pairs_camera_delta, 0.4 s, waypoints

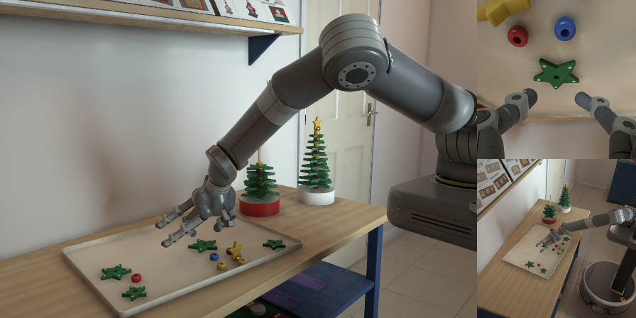R -93 196 1131, -23 72 66, -90 10 -43, 52, tips 0 -39 176, 30 124 157, 0 36 178, -30 125 156. Base. Camera 482, -1 -98 -20

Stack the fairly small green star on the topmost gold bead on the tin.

position x=+2 y=+12 z=+1 rotation rx=-0.2 ry=-0.4 rz=+0.0 grip=-6 thumb thumb_x=+0 thumb_y=+4 thumb_z=+0 index index_x=+0 index_y=+0 index_z=+1 middle middle_x=+0 middle_y=-4 middle_z=+0 ring ring_x=+0 ring_y=+0 ring_z=+0 | base forward=+0 left=+0 turn_left=+0.0
